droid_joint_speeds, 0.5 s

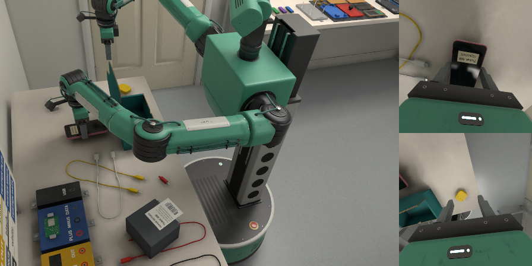R joints 132 66 -116 115 -69 95 -125, 479 -353 175, -1 1 -100, -14 -99 0, 60. L joints 95 3 -95 70 97 -87 69, 635 -84 40, -1 0 -100, 3 -100 0, 70. Torso joints 493. Base. Camera 672 892 979, -34 -63 -70, -92 36 12

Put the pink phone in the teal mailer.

[-0.16, -0.34, -0.12, -0.35, -0.01, -0.24, 0.56, 0.46, 0.28, -0.01, 0.17, -0.13, 0.19, -0.29, -0.67, 0.45, -0.001, 0.000, 0.000, 0.000]
